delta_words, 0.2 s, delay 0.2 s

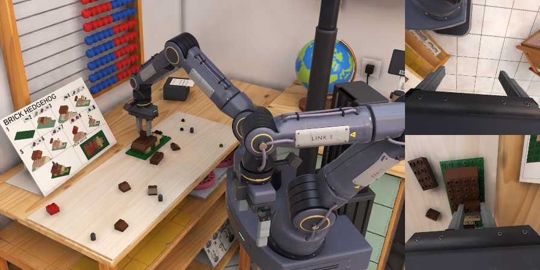R -219 947 1663, 1 100 0, -88 0 48, 30. L 119 683 805, 0 100 0, 26 0 -97, 110. Base. Camera 1021, 1 50 87, 100 -1 0

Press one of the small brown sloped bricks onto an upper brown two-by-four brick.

R down 9 close 30 L right 0 tipaway 0 B500500500
